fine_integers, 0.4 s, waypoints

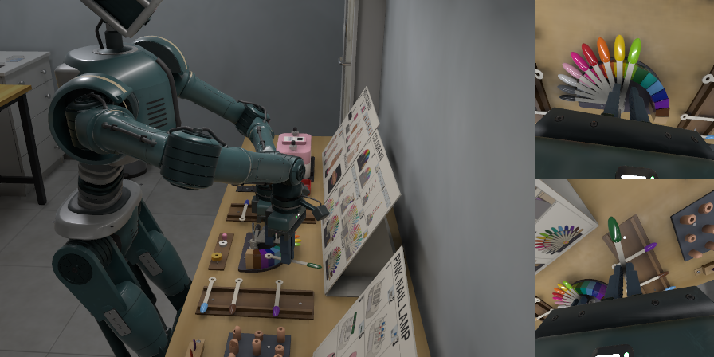R 433 -191 118, 1 -1 -100, -31 -95 0, 8. L 379 3 49, 0 0 -100, -10 -99 0, 17. Base. Camera 486 -1242 781, -8 91 -41, 100 8 -1
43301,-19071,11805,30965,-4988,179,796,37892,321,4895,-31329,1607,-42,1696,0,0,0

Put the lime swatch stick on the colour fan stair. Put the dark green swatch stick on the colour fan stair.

42570,-16544,11804,30965,-4988,179,0,39607,5288,6827,-31044,-4696,-167,1996,-14,-17,0
